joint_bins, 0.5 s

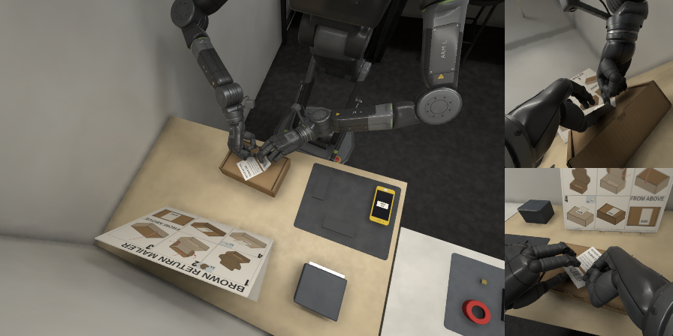R joints 59 40 -89 95 39 -32 89, 495 -55 876, -7 58 -81, 100 0 -8, 0, tips 21 44 80, 17 46 124, 6 44 74, -10 40 66, -22 38 60. L joints 42 30 -87 93 -61 -42 114, 498 -14 895, 67 -38 -64, -55 32 -77, 18, tips 16 -30 124, 23 -63 125, 6 -63 125, -10 -41 66, -22 -39 60. Torso joints 384. Base. Camera 764 217 1637, -27 -31 -91, -50 86 -14

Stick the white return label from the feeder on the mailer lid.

128 128 128 128 128 128 128 0 128 128 128 128 130 129 128 128 128 128 128 128 128 128 128 132 131 123 129 122 136 137 43 128 128 128 128 128 128 128 128 128 128 128 128 128 128 128 128 128 128 128
